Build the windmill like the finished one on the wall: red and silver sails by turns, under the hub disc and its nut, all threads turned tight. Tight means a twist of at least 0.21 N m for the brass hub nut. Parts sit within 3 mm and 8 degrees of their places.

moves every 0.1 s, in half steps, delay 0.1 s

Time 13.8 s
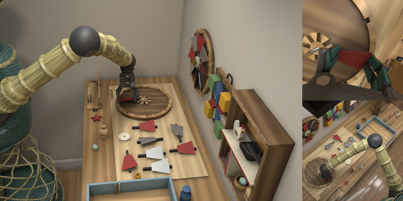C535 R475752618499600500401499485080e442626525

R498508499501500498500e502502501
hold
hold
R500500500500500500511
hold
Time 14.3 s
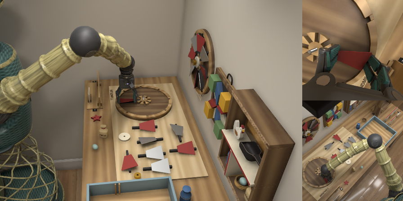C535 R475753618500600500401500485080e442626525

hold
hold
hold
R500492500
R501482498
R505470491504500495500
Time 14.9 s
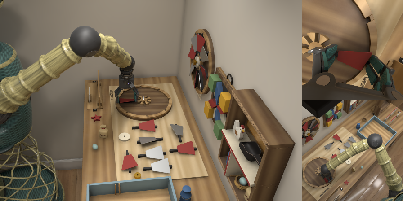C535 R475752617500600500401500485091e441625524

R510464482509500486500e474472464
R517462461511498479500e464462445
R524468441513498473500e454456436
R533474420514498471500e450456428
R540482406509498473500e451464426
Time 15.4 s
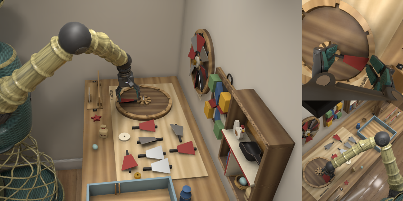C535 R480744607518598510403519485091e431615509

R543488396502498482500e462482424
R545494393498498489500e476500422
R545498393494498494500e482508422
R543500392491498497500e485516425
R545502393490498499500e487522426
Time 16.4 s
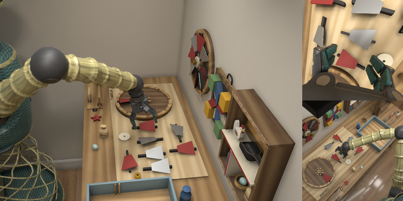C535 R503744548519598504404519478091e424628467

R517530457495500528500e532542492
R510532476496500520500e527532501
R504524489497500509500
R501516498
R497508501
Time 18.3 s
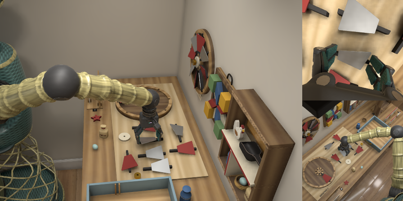C535 R505757539500600500403500477091e432636468

R499502502
hold
hold
R500500500500500500484
hold
hold
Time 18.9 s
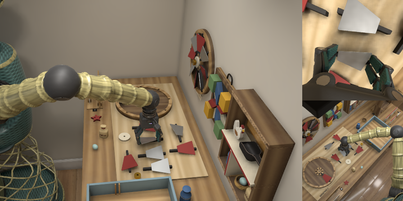C535 R505757539500600500403500477080e432636468

hold
hold
hold
R499484502e494500492
R499468504501498498500
R496448511501496492500
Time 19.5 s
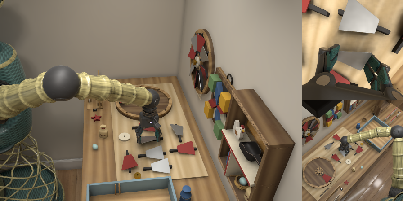C535 R505754540501600501403501476080e431636466

R492436525501492485500e469464498
R484440547501486477500e468458506
R478452571501478471500e472454520
R472464596502470469500e483452539
R465476615503466473500e494456555
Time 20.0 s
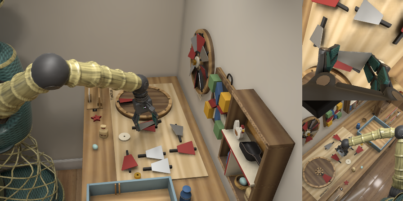C535 R501740555523597504411523460080e423624471

R459488621501462484500e509470566
R458500623497460495500e527490570
R458508623492462510500e547510575
R460514617488464523500e560528579
R466520600486468529500e563538576
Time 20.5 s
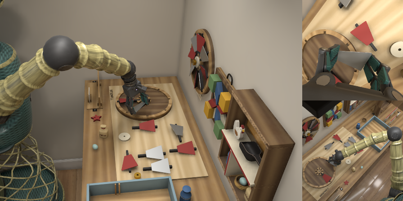C535 R490740589520598507431519430080e432622493

R471526581487474532500e558544572
R480528554489482528500e548542558
R487528533491490520500
R493524515497496509500
R497516503
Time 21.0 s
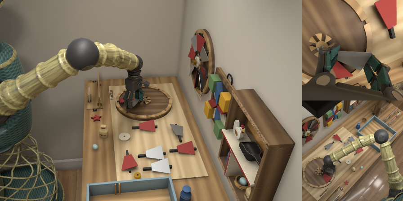C535 R485747602499600499440498420080e443631507

R501508498
R500502500
hold
hold
hold
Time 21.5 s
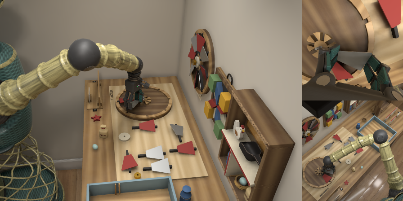C535 R485748602499600499440499420080e444631507

R501504498
R501508498499500502500
R500508500
R499508502
R499508502
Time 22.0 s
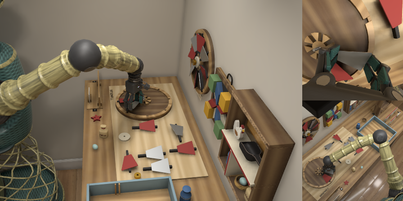C535 R485750602498600499440498420080e444632508

R500508500
R500510500
R500510500503500499500
R500510500e504508493
R498508499e504508493
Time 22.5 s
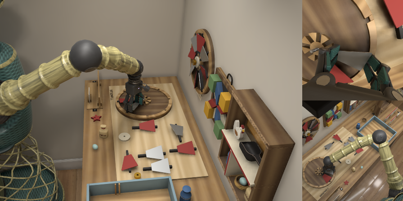C535 R485753602499600500440499420080e445633508

R497506501501500498500
R499502502
hold
hold
hold
hold
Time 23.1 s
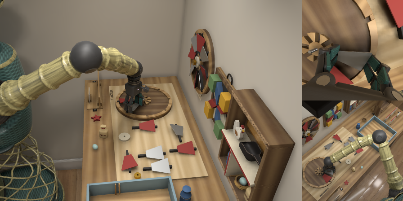C535 R485753602500600500440500420080e445633507

R500500500500500500511
hold
hold
hold
R497494501
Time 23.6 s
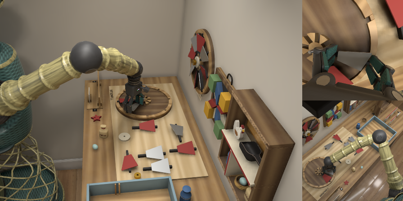C535 R485754602500600500440500420091e445633507

R497486501
R499476496501498496500
R501468485505496491500
R503462467508492484500e469474447
R502464444509488473500e456468424
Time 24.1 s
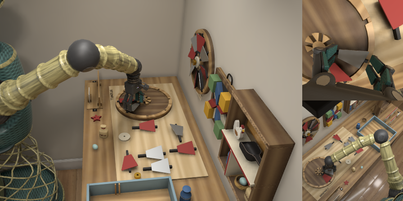C535 R485748600505600503442505418091e441629501

R503472423508484469500e446468410
R501478403504478470500e441476400
R501486391498476476500e443492394
R501494384492476485500e449506396
R502500382486476491500e454518400
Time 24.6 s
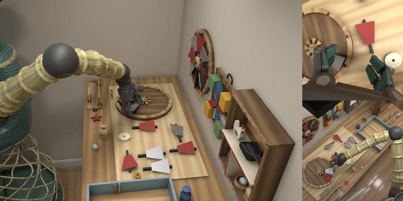C535 R486742575528595510462521410091e425625473

R500502380482476496500e454526404
R500504380484476499500e452530406
R500504382484476499500e450532409
R500506380481476500500e449538413
R502506380482476502500e446542416
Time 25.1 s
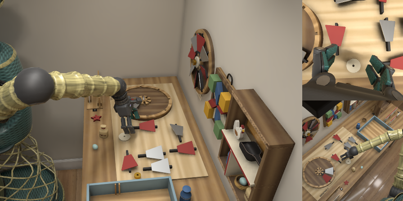C535 R486743542531595505486509401091e411635445

R502506382484476509500e448546421
R499506384485476520500e455548432
R500510394489478528500e469548447
R500514413494480532500e486542466
R498518436496486530500e500532481
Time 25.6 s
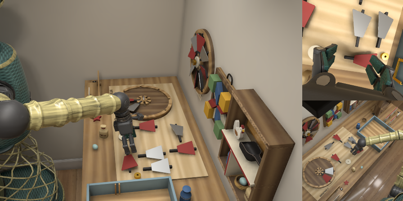C535 R485745511515599500509499400091e400649427

R497522459498492525500e512522496
R499520478499496515500
R501516492
R501510498499500502500
hold
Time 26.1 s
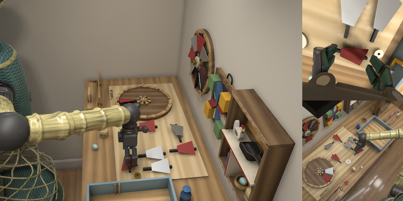C535 R485751503500600501515501401091e402653426

hold
hold
R497510501
R497520501500498500500
R497524501
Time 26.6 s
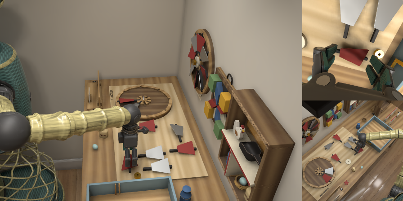C535 R485753503500600500516501401091e402653426

R499522502
R499516502
R500508500
hold
hold
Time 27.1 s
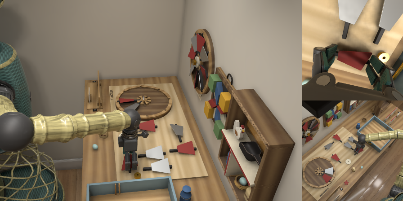C535 R485757503500600501516501401091e404654427

hold
R499500502500500500484
Re501506498
hold
hold
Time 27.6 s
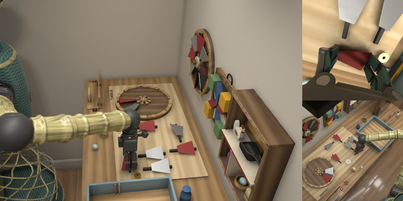C535 R485757503500600500516501401080e404655427

hold
hold
R499484502
R499466502501500498500
R501450511498500493500e485482499
R502442524496500486500e486474504
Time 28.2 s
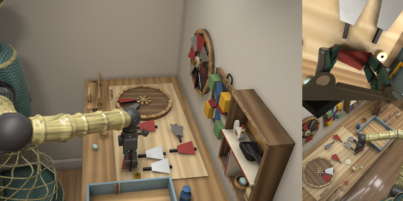C535 R485753503501600501516501401080e402652426

R509446543497500478500e491464514
R514458564497500472500e502456526
R519472587500500468500e519452544
R522484604503500472500e535450558
R521494613506498481500e550454572
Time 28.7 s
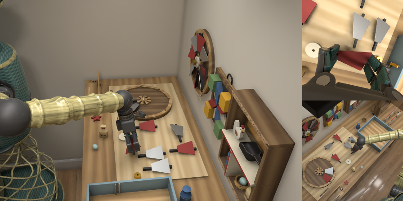C535 R489741520525597498515494401080e405640437

R520498616510498491500e559460581
R520500616509500497500e560468584
R522498617509500499500e560476586
R522498617509498499500e557480587
R520498616508498501500e555484588
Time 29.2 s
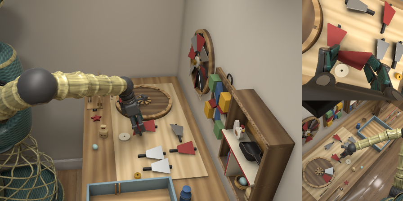C535 R495740552531595504515499401080e422630462

R520500616508500503500e554490590
R522502615507500504500e553496594
R523506613502500513500e558508598
R520508608496500524500e563522601
R515514592492500529500e560532596
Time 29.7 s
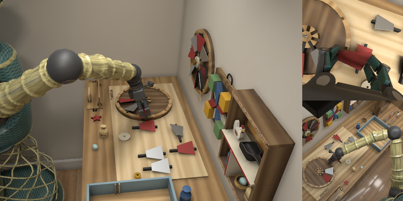C535 R501741583523597507515503401080e438630489

R511518573490500530500e553536587
R506522551492500525500e542534569
R502524530492500518500e531528546
R500520513
R499514502499500502500
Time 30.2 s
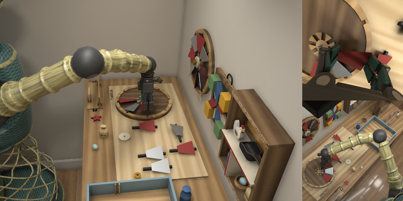C535 R503747598500600498515498401080e448638506

R500506500
hold
R500500500
hold
hold
hold
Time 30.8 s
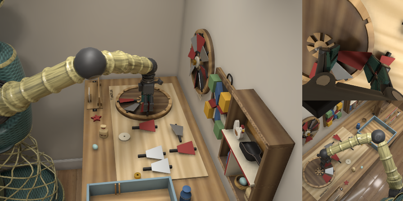C535 R503748598500600499515499401080e449639506

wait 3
R499502497
R499506497
R501510498
R500510500
R499510502
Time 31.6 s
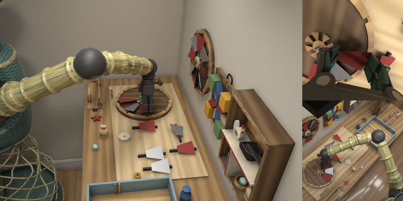C535 R503750598500600499515499401080e449639506

R499508502
R499508502
R499508502
R500510500503500499500
R500510500
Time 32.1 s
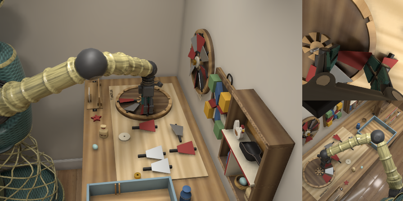C535 R503752598500600499515499401080e450640506

R498508499502500501500
hold
hold
hold
R500502500500500500511
hold
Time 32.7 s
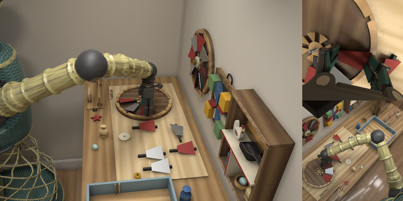C535 R503753598500600500514500401080e450641506

hold
hold
R497492501
R499486502
R501478496501496496500e492492487
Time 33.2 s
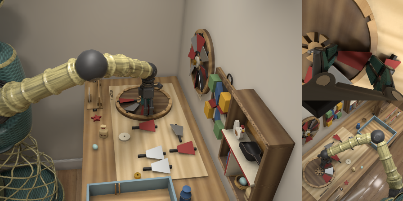C535 R503753598500600500514500401091e450640506

R502470488503488491500e485488470
R503466473504474480500e477482450
R506466456506458470500
R508472437501442466500
R512478422493428466500e460496400
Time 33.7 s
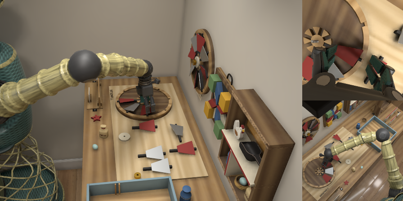C535 R505745590517598506539499408091e442635490

R513484412484418471500e464512395
R512488407475414479500e467520404
R510490406469416485500e468524413
R510496406467418491500e469528422
R511498405468426495500e470528427
